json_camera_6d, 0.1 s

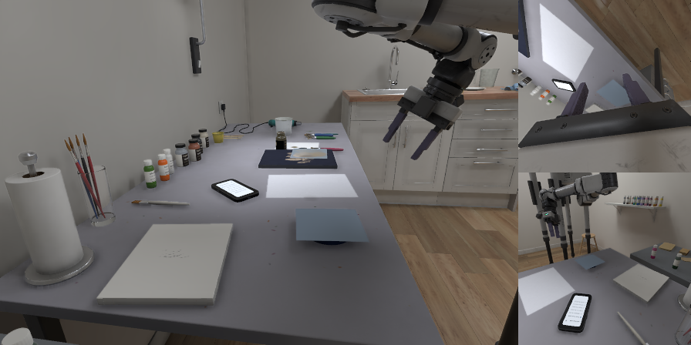R 328 -62 681, -39 81 44, 63 58 -51, 63. Camera 343, -4 -94 -33
{"arm": {"position": [0.328, -0.062, 0.681], "rotation": [0.671, -0.081, 0.737, 0.632, 0.584, -0.510], "gripper": 0.063}}

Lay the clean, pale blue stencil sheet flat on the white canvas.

{"arm": {"position": [0.317, -0.044, 0.672], "rotation": [0.562, -0.098, 0.821, 0.676, 0.626, -0.388], "gripper": 0.056}}
